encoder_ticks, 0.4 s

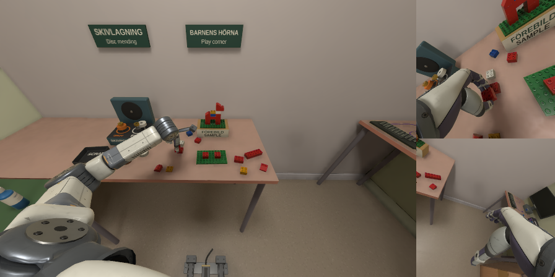R joints 86 90 -46 125 -89 92 -144, 401 -380 323, 0 0 -100, 100 0 0, 96, tips 15 -12 123, 21 106 124, 4 106 125, -13 107 122, -28 104 102. L joints 33 57 -30 109 32 -90 64, 554 393 61, 0 0 -100, -82 -57 0, 25, tips 15 -27 124, 23 -67 125, 6 -67 125, -9 -41 57, -21 -41 52. Torso joints 612. Base. Head 23 39. Camera 129 34 554, 71 31 -63, 40 -92 0
3025,3069,1521,3474,1039,3098,405,96,15,-12,123,21,106,124,4,106,125,-13,107,122,-28,104,102,2426,2695,1702,3293,2409,1025,2780,25,15,-27,124,23,-67,125,6,-67,125,-9,-41,57,-21,-41,52,612,0,0,2048,2314,2493

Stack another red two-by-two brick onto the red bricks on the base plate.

3025,3069,1521,3475,1040,3097,405,96,15,-12,123,21,106,124,4,106,125,-13,107,122,-28,104,102,2527,2560,1610,3275,2357,968,2758,11,20,-66,106,21,-46,118,5,-48,116,-10,-43,56,-21,-41,52,612,0,0,2048,2314,2493
